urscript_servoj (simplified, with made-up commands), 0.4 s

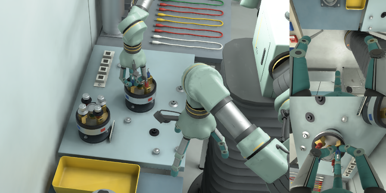R joints 100 18 -110 92 -106 86 -115, 513 -57 126, 0 0 -100, 94 -34 0, 8, tips 0 -11 146, 11 6 146, -11 6 146. L joints 126 78 -95 119 -128 148 -79, 329 412 329, 0 0 -100, 45 -89 0, 142, tips 0 82 147, 71 -41 147, -71 -41 147. Torso joints 386. Base. Camera 429 1178 1266, 2 -71 -70, -100 -5 2
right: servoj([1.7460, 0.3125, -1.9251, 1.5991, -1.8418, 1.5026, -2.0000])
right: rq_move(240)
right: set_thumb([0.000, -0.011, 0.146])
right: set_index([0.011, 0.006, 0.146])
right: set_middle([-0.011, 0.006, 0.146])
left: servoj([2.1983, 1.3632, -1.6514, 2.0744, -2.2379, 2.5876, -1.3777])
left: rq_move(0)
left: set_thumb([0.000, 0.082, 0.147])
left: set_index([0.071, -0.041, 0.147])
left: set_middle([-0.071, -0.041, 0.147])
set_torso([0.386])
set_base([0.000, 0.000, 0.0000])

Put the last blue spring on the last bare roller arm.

right: servoj([1.7855, 0.3165, -1.9134, 1.6070, -1.8177, 1.5340, -2.0168])
right: rq_move(237)
right: set_thumb([0.000, -0.013, 0.146])
right: set_index([0.013, 0.006, 0.146])
right: set_middle([-0.013, 0.007, 0.146])
set_base([0.000, 0.000, -0.0002])
